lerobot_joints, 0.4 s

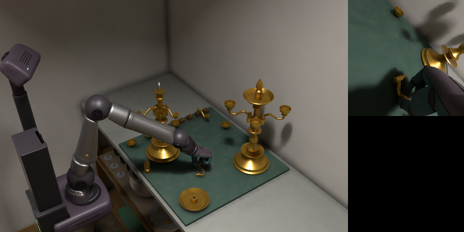R joints 21 20 -6 101 29 28 -51, 545 -182 28, -3 -9 -100, 100 2 -3, 0, tips 15 37 124, 16 56 126, 7 44 68, -10 40 60, -21 39 54. Torso joints 533. Base. Camera -218 -1239 1258, 42 69 -59, 85 -53 -3
{"j1.pos": 20.8, "j2.pos": 19.6, "j3.pos": -5.8, "j4.pos": 101.3, "j5.pos": 29.2, "j6.pos": 28.0, "j7.pos": -51.0, "grip.pos": 0, "thumb_x.pos": 15.2, "thumb_y.pos": 36.5, "thumb_z.pos": 124.0, "index_x.pos": 15.9, "index_y.pos": 56.3, "index_z.pos": 125.8, "middle_x.pos": 6.7, "middle_y.pos": 44.0, "middle_z.pos": 67.9, "ring_x.pos": -10.0, "ring_y.pos": 39.6, "ring_z.pos": 59.9, "little_x.pos": -20.8, "little_y.pos": 39.1, "little_z.pos": 54.2, "t1.pos": 532.9, "forward.pos": 0.0, "left.pos": 0.0, "turn_left.pos": 0.0}

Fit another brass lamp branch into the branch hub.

{"j1.pos": 22.1, "j2.pos": 20.1, "j3.pos": -5.1, "j4.pos": 100.4, "j5.pos": 30.0, "j6.pos": 28.9, "j7.pos": -53.0, "grip.pos": 0, "thumb_x.pos": 15.9, "thumb_y.pos": 43.1, "thumb_z.pos": 122.4, "index_x.pos": 17.2, "index_y.pos": 48.5, "index_z.pos": 123.6, "middle_x.pos": 6.7, "middle_y.pos": 44.0, "middle_z.pos": 64.4, "ring_x.pos": -9.9, "ring_y.pos": 41.4, "ring_z.pos": 57.9, "little_x.pos": -21.3, "little_y.pos": 41.1, "little_z.pos": 52.0, "t1.pos": 532.8, "forward.pos": 0.0, "left.pos": 0.2, "turn_left.pos": 0.0}
